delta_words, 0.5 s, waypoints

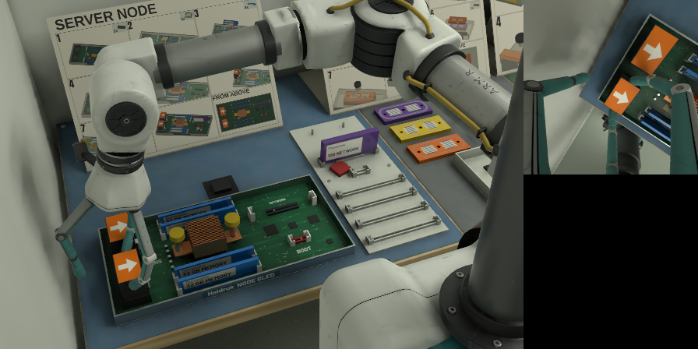R -238 662 539, -22 97 -7, 91 23 33, 72, tips 0 -47 199, 33 24 199, -34 23 199. Camera 1575, -1 66 75, 100 2 0

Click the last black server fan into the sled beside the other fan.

R right 1 tipaway 0 close 13t500499500i486501497m516501497
